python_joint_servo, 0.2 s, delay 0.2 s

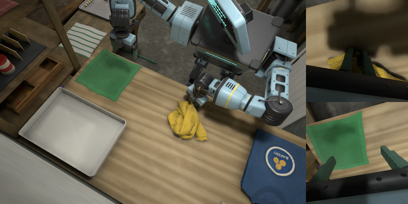R joints 32 114 21 109 118 -98 26, 402 -442 204, 0 0 -100, 0 100 0, 110. L joints 136 10 -99 112 95 -79 77, 398 -27 14, 5 -2 -100, 41 91 0, 20. Torso joints 279. Base. Camera 961 -24 991, -43 -18 -89, -47 88 4
right.servo_j([0.561, 1.982, 0.369, 1.907, 2.066, -1.708, 0.459])
right.gripper.move(0.110)
left.servo_j([2.379, 0.173, -1.732, 1.950, 1.655, -1.371, 1.337])
left.gripper.move(0.020)
torso.move(0.279)
base.move(0.000, 0.000, 0.000)

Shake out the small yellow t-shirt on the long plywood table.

right.servo_j([0.560, 1.983, 0.370, 1.906, 2.066, -1.708, 0.458])
left.servo_j([2.375, 0.172, -1.736, 1.951, 1.649, -1.368, 1.338])
left.gripper.move(0.015)
